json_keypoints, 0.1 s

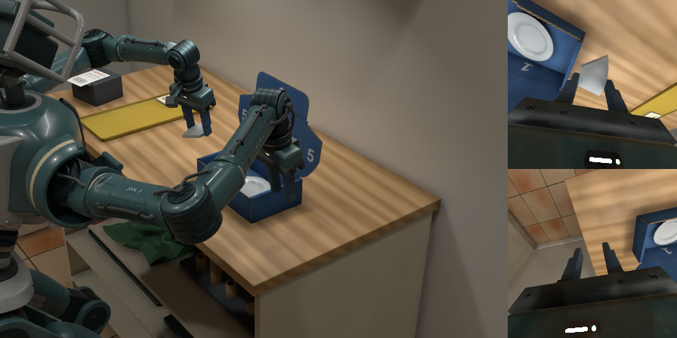R 416 -400 170, 16 0 -99, 0 100 0, 37. L 480 18 133, 20 5 -98, -23 97 0, 47. Base. Camera -408 -1403 964, 52 70 -50, 80 -60 0
{"right": {"points": [396.1, -399.3, 288.7, 415.8, -428.1, 170.4, 415.9, -371.4, 170.2]}, "left": {"points": [456.6, 12.1, 250.0, 472.5, 50.8, 132.6, 487.8, -14.8, 132.4]}, "base": [0.0, 0.0, 0.000]}

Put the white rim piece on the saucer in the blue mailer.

{"right": {"points": [395.9, -399.4, 289.1, 415.8, -428.0, 170.8, 415.8, -371.4, 170.6]}, "left": {"points": [471.1, -43.1, 246.2, 493.8, -12.3, 128.6, 497.3, -72.0, 128.8]}}
